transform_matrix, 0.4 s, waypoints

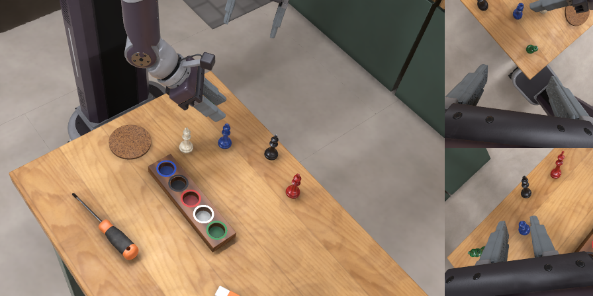R 487 -75 127, 44 53 -73, 77 -64 0, 36. L 399 74 224, 11 -29 -95, -77 -63 10, 94. Camera 1082 -602 1084, -43 40 -81, 60 79 7
right matrix: 0.460 0.771 0.441 0.487 0.561 -0.637 0.529 -0.075 0.689 0.004 -0.725 0.127; gripper: 0.036
left matrix: 0.628 -0.771 0.107 0.399 -0.722 -0.629 -0.290 0.074 0.291 0.105 -0.951 0.224; gripper: 0.094

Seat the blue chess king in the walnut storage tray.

right matrix: 0.507 0.708 0.492 0.506 0.512 -0.707 0.489 -0.055 0.694 0.005 -0.720 0.086
left matrix: 0.628 -0.771 0.108 0.399 -0.721 -0.629 -0.291 0.074 0.292 0.105 -0.951 0.224
